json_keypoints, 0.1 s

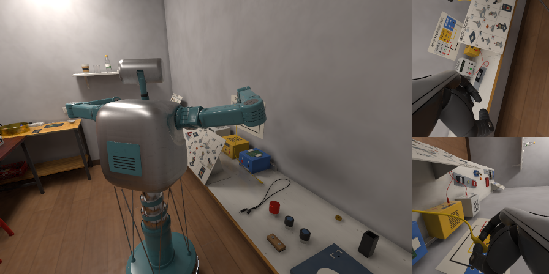R 431 -444 374, 51 -39 -76, 60 80 -1, 1, tips 18 35 107, 19 56 108, 7 45 63. L 459 401 254, 32 10 -94, -29 96 0, 9, tips 18 -30 106, 18 -64 108, 6 -44 74. Base. Camera -767 -606 698, 88 31 -36, 32 -95 -4
{"right": {"points": [369.9, -396.5, 465.4, 425.0, -452.2, 373.9, 437.7, -435.4, 373.8], "thumb": [18.0, 34.7, 106.5], "index": [18.6, 56.5, 107.7], "middle": [6.6, 45.0, 63.3]}, "left": {"points": [419.8, 389.2, 366.5, 454.4, 414.7, 253.5, 462.8, 387.3, 253.6], "thumb": [17.8, -29.9, 106.0], "index": [17.8, -63.6, 108.2], "middle": [6.2, -43.6, 73.9]}, "base": [0.0, 0.0, 0.000]}

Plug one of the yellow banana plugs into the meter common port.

{"right": {"points": [399.6, -374.9, 438.1, 449.9, -423.1, 339.8, 461.5, -406.8, 339.8], "thumb": [18.6, 39.0, 105.1], "index": [19.5, 52.2, 105.1], "middle": [6.6, 44.3, 62.9]}, "left": {"points": [419.7, 389.4, 366.4, 454.3, 414.8, 253.5, 462.8, 387.3, 253.5], "thumb": [17.9, -29.7, 106.0], "index": [17.7, -63.5, 108.2], "middle": [6.7, -44.0, 73.7]}, "base": [0.0, 0.1, 0.000]}
